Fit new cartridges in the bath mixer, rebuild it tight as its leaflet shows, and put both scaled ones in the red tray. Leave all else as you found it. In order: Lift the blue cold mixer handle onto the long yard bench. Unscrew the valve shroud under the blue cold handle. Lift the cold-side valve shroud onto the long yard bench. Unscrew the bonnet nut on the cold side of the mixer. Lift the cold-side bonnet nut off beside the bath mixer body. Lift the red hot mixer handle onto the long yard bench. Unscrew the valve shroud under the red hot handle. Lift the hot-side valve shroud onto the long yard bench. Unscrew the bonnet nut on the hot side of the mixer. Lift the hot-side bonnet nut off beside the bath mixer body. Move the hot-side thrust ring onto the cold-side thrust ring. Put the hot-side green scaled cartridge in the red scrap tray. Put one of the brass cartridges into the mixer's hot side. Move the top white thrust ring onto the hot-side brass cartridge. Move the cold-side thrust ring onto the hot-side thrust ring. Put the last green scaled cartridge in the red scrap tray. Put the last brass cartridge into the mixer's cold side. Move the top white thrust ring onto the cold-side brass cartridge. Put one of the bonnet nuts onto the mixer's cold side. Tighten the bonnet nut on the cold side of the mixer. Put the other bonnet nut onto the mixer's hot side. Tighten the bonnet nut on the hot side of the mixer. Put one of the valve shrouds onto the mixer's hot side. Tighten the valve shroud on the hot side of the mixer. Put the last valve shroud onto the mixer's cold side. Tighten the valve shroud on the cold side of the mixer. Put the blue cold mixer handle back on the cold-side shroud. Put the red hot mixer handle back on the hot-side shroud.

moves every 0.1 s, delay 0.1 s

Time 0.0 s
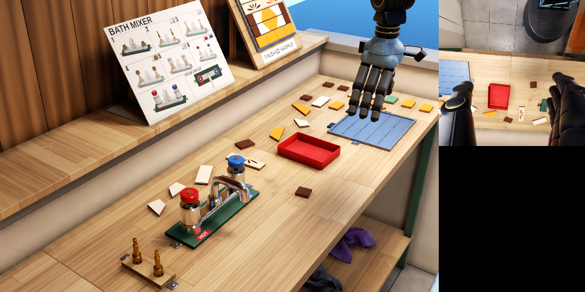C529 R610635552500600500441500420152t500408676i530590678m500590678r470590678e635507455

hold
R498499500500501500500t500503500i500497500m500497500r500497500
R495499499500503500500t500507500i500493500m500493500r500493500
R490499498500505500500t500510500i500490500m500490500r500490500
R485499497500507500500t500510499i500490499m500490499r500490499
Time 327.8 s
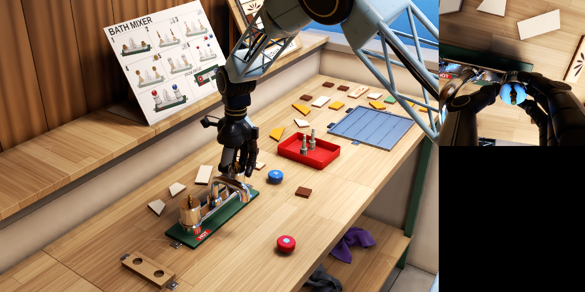C529 R514683540500600500555500584045t500467675i530518676m500536679r470520676e554540459

R502500502500551500500
R503500502499551500500
R503500501499550500500
R503501501500550500500e481513484
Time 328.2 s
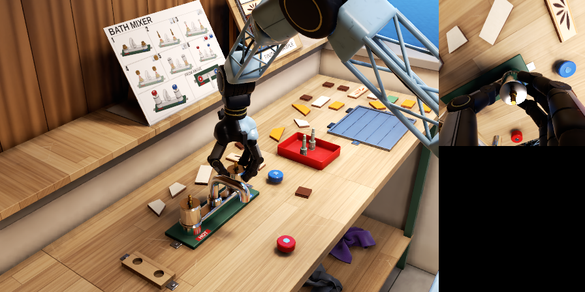C529 R514683540500600500597500526045t500467675i530518676m500536679r470520676e546543454

R503501500500550500500
R503500500500551500500
R503500500500551500500
R503500499500551500500i500502501m500480495
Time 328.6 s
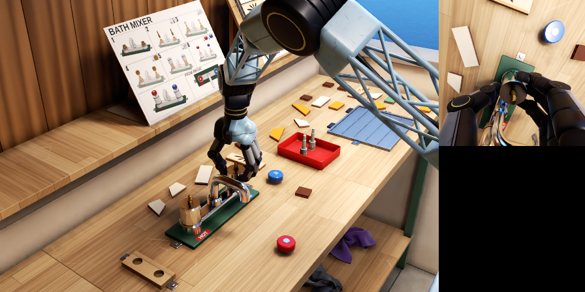C529 R514683541500600500591500458046t500467675i530516675m500537679r470521676e539549448

R502501498500548500500r500493498
R502501499499533500500i500501500r500497499
hold
R501501498500505500500
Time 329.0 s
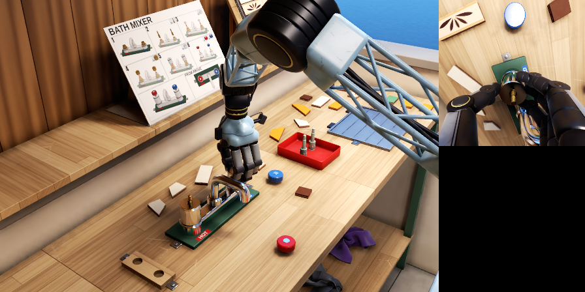C529 R515683541500600500550500414046t500467675i530516675m500537679r470522676e533553443

Rr500493498
hold
Rt500517495m500484496r500495498
R500500498t500507498i500501500m500494499r500498499
Rt500499500i500501500m500501500r500501500
hold
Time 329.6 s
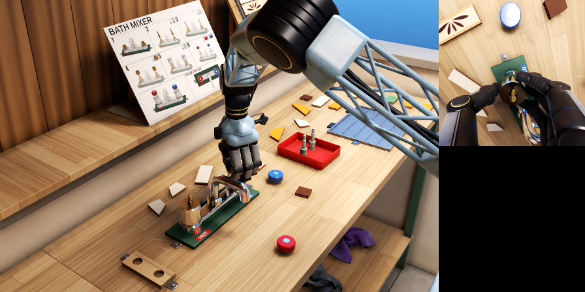C529 R515683541500600500548500412047t500466676i530517675m500537679r470523676e533554443

Ri500501500m500501500r500501500
Rt500500499i500501500m500501500r500502500
R500500499t500499500i500503500m500503500r500503500
Rt500494500i500511501m500506500r500509501
Rt500492500i500518502r500513501
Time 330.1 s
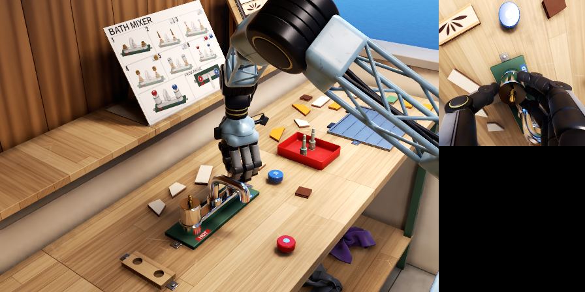C529 R515683541500600500547500412052t500463675i530518675m500539679r470525676e533554443

Rt500492500i500517502m500502499r500511501
Rt500497500i500511502m500499499r500507501
Rt500501500m500498499
Ri500502501m500497500r500502501
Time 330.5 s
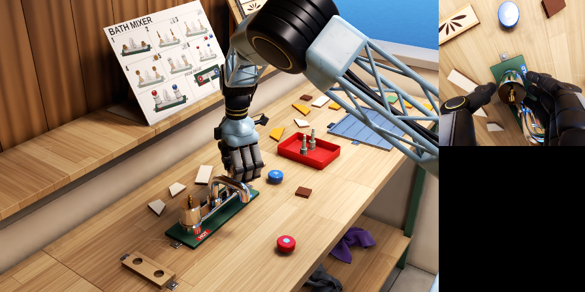C529 R515683540500600500547500412062t500456676i530537677m500542678r470537677e533554443

Rt500502500
Ri500501500r500501500
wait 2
R500493500500489500500t500499500i500502500m500502500r500502500
R500485500500477500500
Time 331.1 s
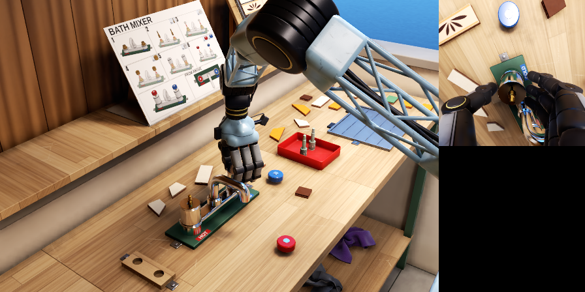C529 R515682540500600500551500414058t500458676i530539678m500539678r470539678e534553443

R501477500500466500500i500502500
R501474500500459500500
R500471500500455500500e520477503
R501472501500455499500t500501500i500498500m500498500r500499500
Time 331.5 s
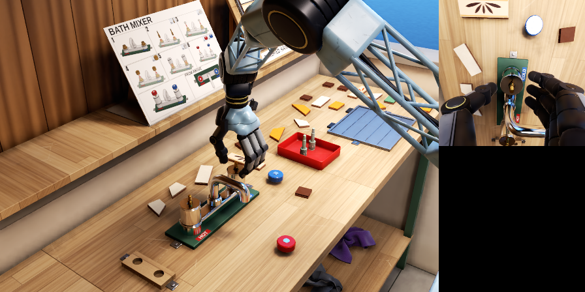C529 R515674540500600500585500447060t500457676i530541678m500541678r470541678e540546444

R508479505500455499500t500503500i500499500
R515486510500455500500t500501500m500499500
R520493513500455500500t500503500i500499500m500499500r500498500
R521500514500456500500t500500501r500499500
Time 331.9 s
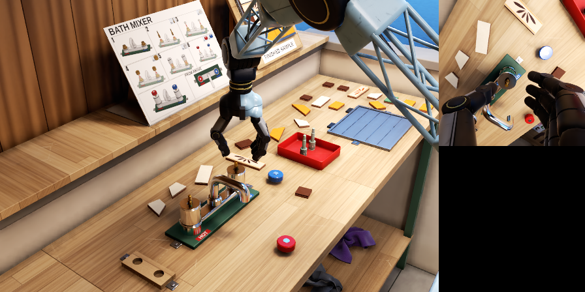C529 R519666543500600501599500510057t500459676i530540678m500540678r470540678e549537447

R521505514500457499500t500500501
R522509515500457500500t500499500
R522510514500457500500
R522511513500457500500
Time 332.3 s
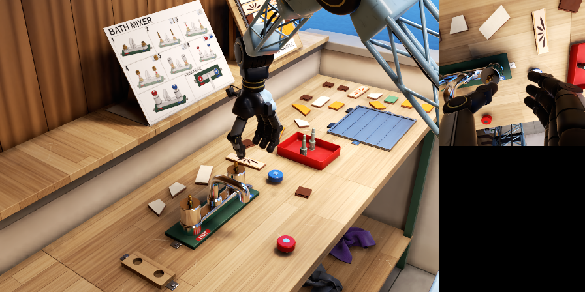C529 R528668549501600501574499567057t500459676i530539678m500539678r470539678e558534456

R520513513500456500500
R520515514501455500500
R520516513501455500500
R519517512501455500500
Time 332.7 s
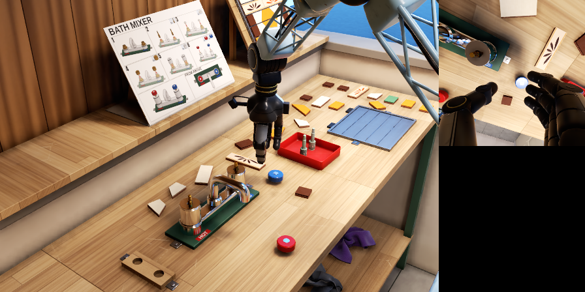C529 R537674555500600501518498598057t500459676i530539678m500539678r470539678e567533466

R518519511500455500500
R516522510500454500500
R514524510500454500500
R510523506500457501500
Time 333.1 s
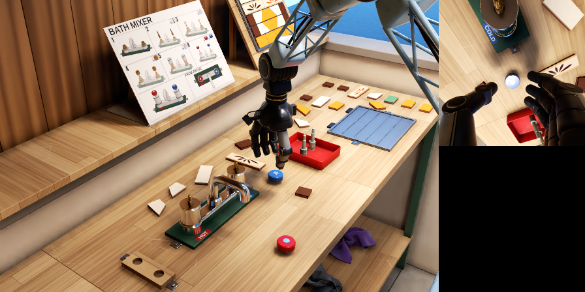C529 R544683559500600501454499589057t500458676i530539678m500539678r470539678e577535477

R506521504501463501500
R503514501501477500500
hold
R500500500500499500500
